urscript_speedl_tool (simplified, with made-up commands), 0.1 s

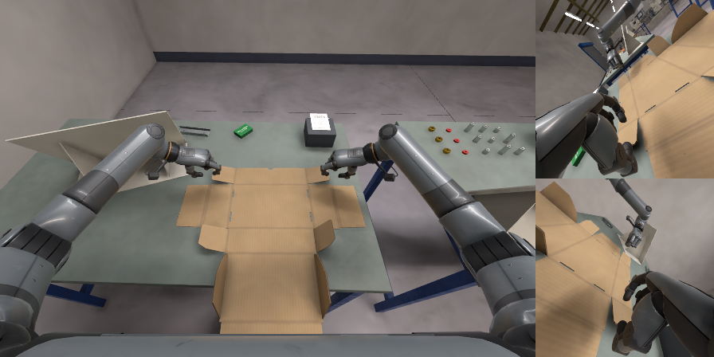R 232 596 481, -20 97 13, -96 -22 17, 21, tips 17 21 108, 26 72 109, 6 44 75, -13 40 67. L -211 595 484, 20 97 13, -96 22 -15, 21, tips 17 -21 107, 26 -72 109, 6 -44 75, -13 -40 67. Base. Head 0 52. Camera 660, 0 79 61, 100 0 0

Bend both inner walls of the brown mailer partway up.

right: speedl(in_tool([0.156, -0.164, -0.003, 0.03, 0.29, -0.18]), a=5)
right: rq_move(199)
right: set_thumb([0.000, 0.000, 0.000])
right: set_index([0.000, 0.000, 0.000])
right: set_middle([0.000, 0.000, 0.000])
right: set_ring([0.000, 0.000, 0.000])
left: speedl(in_tool([0.154, 0.168, -0.004, -0.04, 0.29, 0.18]), a=5)
left: rq_move(200)
left: set_thumb([0.000, 0.000, 0.000])
left: set_index([0.000, 0.000, 0.000])
left: set_middle([0.000, 0.000, 0.000])
left: set_ring([0.000, 0.000, 0.000])
set_base([0.000, 0.000, 0.00])
set_head([0.00, 0.00])
